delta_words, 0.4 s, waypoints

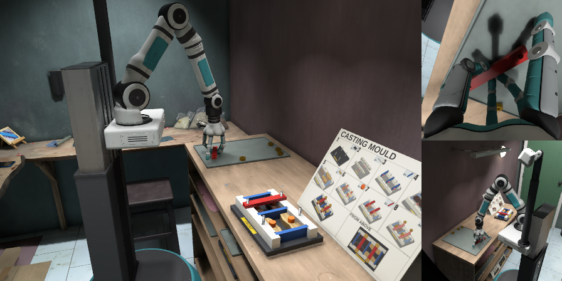R 3 553 1435, 0 100 0, 100 0 -4, 22, tips 0 -20 147, 100 -33 140, 11 16 146, -11 16 146, -99 -32 140. Base. Camera 584, -1 33 94, 100 3 0

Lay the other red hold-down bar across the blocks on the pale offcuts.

R right 26 up 58 near 85 cw 6 close 15t500510495i500500501m497493496r502493497l505502503 B500500501
